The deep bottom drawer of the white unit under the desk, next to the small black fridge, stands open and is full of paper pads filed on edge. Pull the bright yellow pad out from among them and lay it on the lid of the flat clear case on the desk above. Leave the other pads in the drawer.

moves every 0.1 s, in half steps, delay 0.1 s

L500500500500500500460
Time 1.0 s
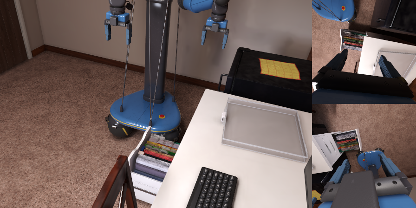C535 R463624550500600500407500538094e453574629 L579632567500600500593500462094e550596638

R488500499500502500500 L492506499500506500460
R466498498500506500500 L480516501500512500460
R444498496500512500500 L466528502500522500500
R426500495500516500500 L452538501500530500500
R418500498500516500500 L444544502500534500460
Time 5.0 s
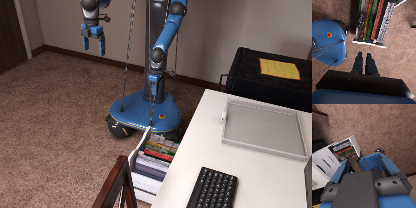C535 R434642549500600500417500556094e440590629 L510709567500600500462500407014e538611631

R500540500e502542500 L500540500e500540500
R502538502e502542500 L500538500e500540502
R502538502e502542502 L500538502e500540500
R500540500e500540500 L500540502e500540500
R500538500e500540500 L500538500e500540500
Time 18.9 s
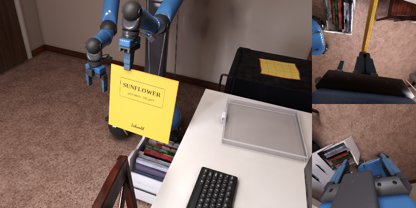C535 R434689549500600500417500556094e440638629 L479629496494599486459485410007e512602569

L561428456498498498500
L575438459
L587450462498496498500
L593460467500496498500
L598470473500496496500
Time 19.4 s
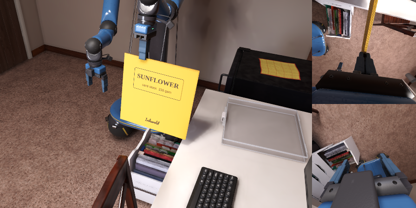C535 R434689549500600500417500556094e440638629 L499613484494599487461485409007e523586561

L600474477500494496500
L602478481
L605480484500496498500
L605486490500496496500
L607488494500496496500
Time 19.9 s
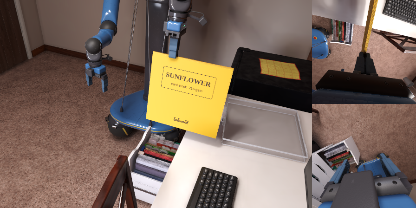C535 R434689549500600500417500556094e440638629 L527607478495599489465488407007e538580558

L605490495498496498500
L606490498498496498500
L606494502498496498500
L606496504498496498500
L606500506496498498500
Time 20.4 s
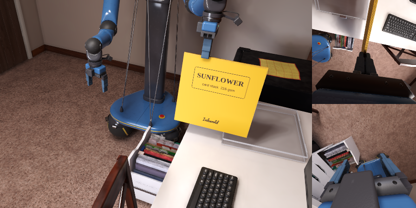C535 R434689549500600500417500556094e440638629 L557607477496599489468488406007e555578558

L606502508494498500500
L604508509494498500500
L604510509492496499500
L602512509492496499500
L601514511490498501500
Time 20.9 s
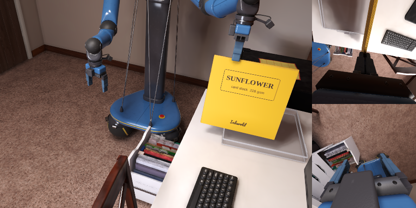C535 R434689549500600500417500556094e440638629 L586610479495598483471483406007e571580561

L595518511490500501500
L589522510490498499500
L576518509490498499500
L559516510490500499500
L539512515490500501500
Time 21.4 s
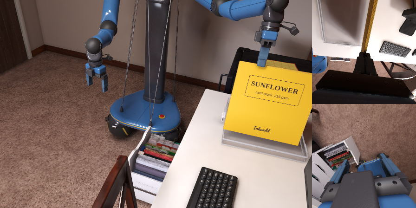C535 R434689549500600500417500556094e440638629 L610616481492597475471474408007e583583566

L524512524488500501500
L517514537484500503500
L517518549480500505500
L520524562475500508500
L521532570471500510500
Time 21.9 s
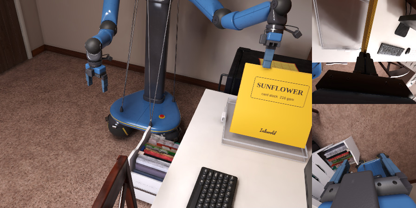C535 R434689549500600500417500556094e440638628 L617621491489591461472459413007e588608577

L523540574469500510500
L523548574467500512500
L521554572465500512500
L519558568467500512500
L516558557469500510500
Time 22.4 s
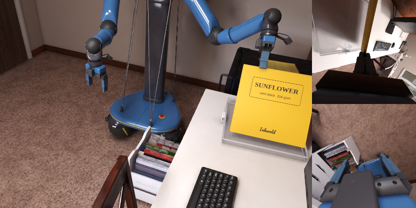C535 R434689549500600500417500556094e440638628 L623635511481572434478431431007e588636602

R500500500 L515558547471500510500
L510556535475500508500
L506552523479500509500
L505544514481500507500
L503534510487500507500
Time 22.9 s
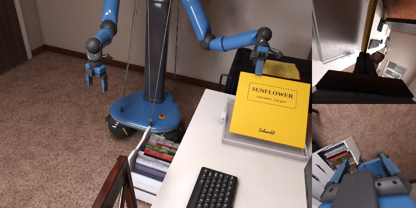C535 R434689549500600500417500556094e440638628 L626650521475551418484414451007e582648618

L502516506
L500504504500500502500
hold
hold
hold
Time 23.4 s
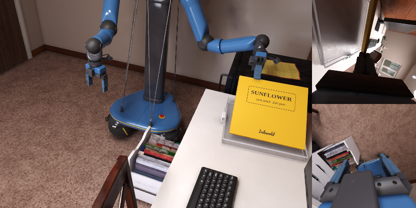C535 R434689549500600500417500556094e440638628 L626654522475547416486412455007e581649619

hold
hold
L500496502
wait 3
L498498502500502502540
L498498502500502502540
L500498502500500502540
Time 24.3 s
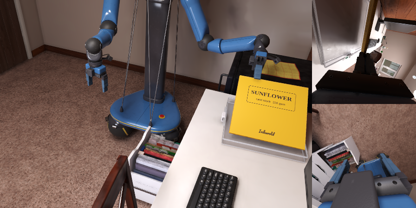C535 R434689549500600500417500556094e440638628 L626653522474547416486412455007e582648619

L500498502500500502540
L500498502500500500540
L498498500500500500540
L498498500500500502540
L500498502500500500540
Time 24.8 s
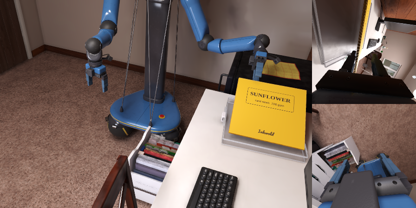C535 R434689549500600500417500556094e440638628 L626653522474547416486412455048e582649619

L500498502500500500540
L500498500500500500533
hold
L500496502
hold
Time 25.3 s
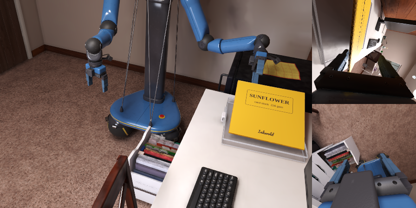C535 R434689549500600500417500556094e440638628 L626653522474547416486412455092e582648619

hold
L500510504
L501530508
L503550510
L505568512
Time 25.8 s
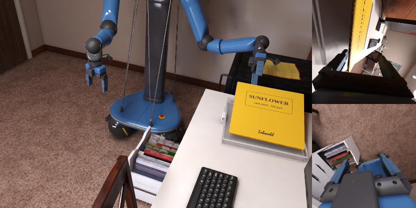C535 R434689549500600500417500556094e440638628 L627658523474547416486412455092e581650621

L503576512
L501576510
L502566506
L500550504
L503526508
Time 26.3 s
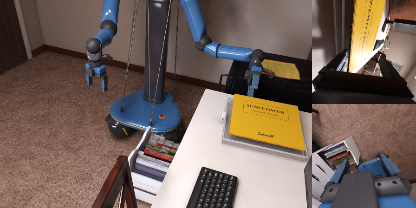C535 R434689549500600500417500556094e440638628 L627678525474547416486412455092e579651623

L507504521
L510482533
L511464543
L515446547
L513434545
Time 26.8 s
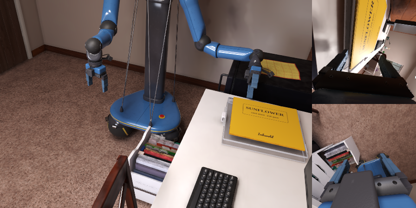C535 R434689549500600500417500556094e440638628 L630674533474547416486412455092e578652627

L508444533
L503472514
hold
hold
hold
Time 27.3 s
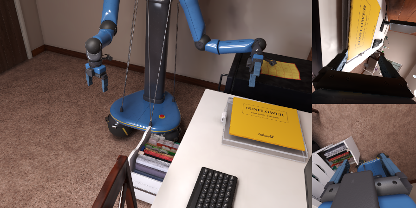C535 R434689549500600500417500556094e440638628 L631665539474547416486412455092e579652628

hold
hold
hold
hold
hold
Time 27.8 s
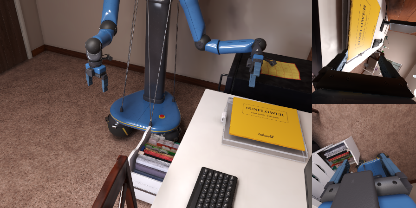C535 R434689549500600500417500556094e440638628 L631665539474547416486412455092e579652628

hold
hold
hold
hold
hold
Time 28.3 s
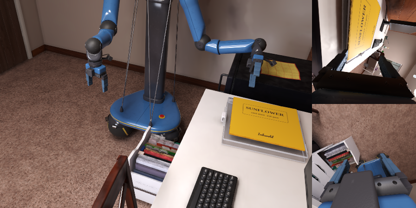C535 R434689549500600500417500556094e440638628 L631665539474547416486412455092e579652628

done
